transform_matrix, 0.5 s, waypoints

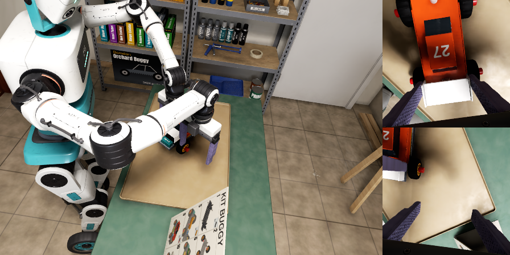R 507 -273 179, 0 0 -100, 65 -76 0, 109. L 449 -84 100, 0 0 -100, 65 -76 0, 97. Base. Camera 334 -836 901, 17 67 -72, 98 -15 9
right matrix: 0.759 0.651 0.003 0.507 0.651 -0.759 0.002 -0.273 0.004 0.000 -1.000 0.179; gripper: 0.109
left matrix: 0.759 0.651 0.001 0.449 0.651 -0.759 -0.002 -0.084 0.000 0.002 -1.000 0.100; gripper: 0.097
base: 0.000 0.000 0.000

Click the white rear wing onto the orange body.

right matrix: 0.759 0.651 0.003 0.507 0.651 -0.759 0.002 -0.273 0.004 0.000 -1.000 0.178
left matrix: 0.764 0.645 -0.015 0.442 0.645 -0.764 0.012 -0.081 -0.004 -0.019 -1.000 0.074; gripper: 0.087
